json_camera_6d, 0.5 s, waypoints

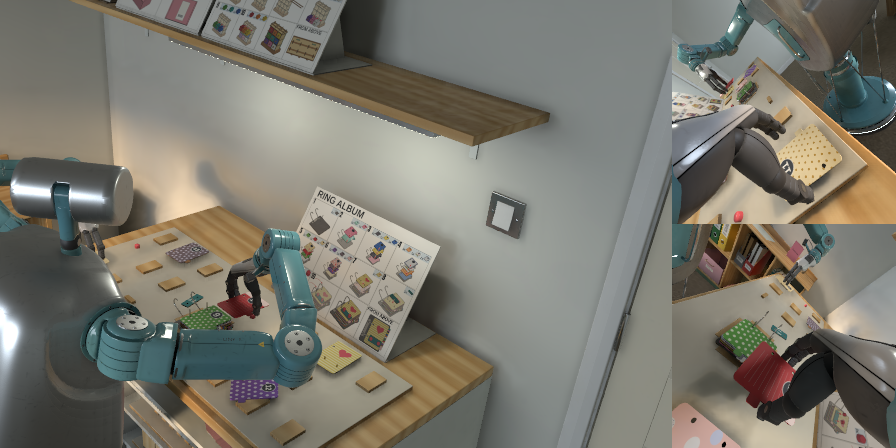R -217 185 1644, -7 89 45, -69 -37 62, 73, tips 15 2 124, 21 90 125, 4 90 125. L -675 76 1882, -7 90 44, -69 -36 63, 89, tips 15 5 124, 21 -99 126, 4 -98 125. Base. Camera 1005, 8 -89 -44
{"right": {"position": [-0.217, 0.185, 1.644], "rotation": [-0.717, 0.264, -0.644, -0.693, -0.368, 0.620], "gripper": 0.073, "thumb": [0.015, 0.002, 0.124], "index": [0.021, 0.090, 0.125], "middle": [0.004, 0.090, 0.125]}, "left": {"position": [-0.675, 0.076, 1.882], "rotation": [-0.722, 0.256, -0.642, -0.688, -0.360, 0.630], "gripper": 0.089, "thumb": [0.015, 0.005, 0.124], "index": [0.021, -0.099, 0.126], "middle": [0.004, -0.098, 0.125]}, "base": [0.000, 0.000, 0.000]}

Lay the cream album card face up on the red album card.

{"right": {"position": [-0.306, 0.188, 1.652], "rotation": [-0.712, 0.268, -0.649, -0.699, -0.367, 0.614], "gripper": 0.058, "thumb": [0.015, 0.005, 0.124], "index": [0.021, 0.088, 0.125], "middle": [0.004, 0.087, 0.125]}, "left": {"position": [-0.675, 0.076, 1.882], "rotation": [-0.722, 0.256, -0.642, -0.688, -0.359, 0.630], "gripper": 0.089, "thumb": [0.015, 0.005, 0.124], "index": [0.021, -0.098, 0.126], "middle": [0.004, -0.099, 0.125]}, "base": [0.000, 0.000, 0.000]}
